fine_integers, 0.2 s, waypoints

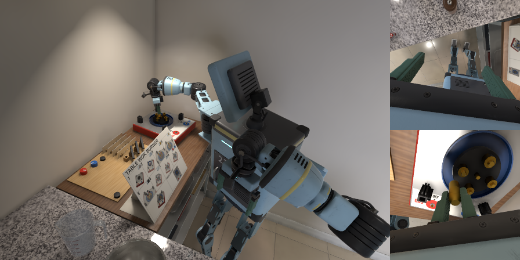R -7 -772 1060, -17 11 -98, -51 -86 -1, 21. L 326 166 1286, 0 0 -100, 0 -100 0, 110. Base. Camera 762 402 1825, -59 -60 -54, -76 65 10
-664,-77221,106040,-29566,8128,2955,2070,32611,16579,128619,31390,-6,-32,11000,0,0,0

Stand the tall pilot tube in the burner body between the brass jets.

-4016,-80353,105539,-29805,7509,3097,1082,32609,16583,128673,31394,-12,-15,11000,19,10,2
